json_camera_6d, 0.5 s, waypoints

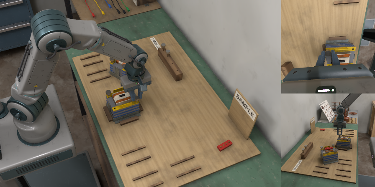R -17 13 1339, 1 65 76, -91 32 -26, 21. Base. Camera 1138, -1 -66 -76
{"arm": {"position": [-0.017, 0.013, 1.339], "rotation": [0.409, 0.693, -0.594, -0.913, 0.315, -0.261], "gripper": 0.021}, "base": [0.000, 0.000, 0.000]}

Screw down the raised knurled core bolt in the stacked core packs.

{"arm": {"position": [-0.017, 0.014, 1.338], "rotation": [-0.731, 0.522, -0.439, -0.682, -0.553, 0.478], "gripper": 0.013}, "base": [0.000, 0.000, 0.000]}
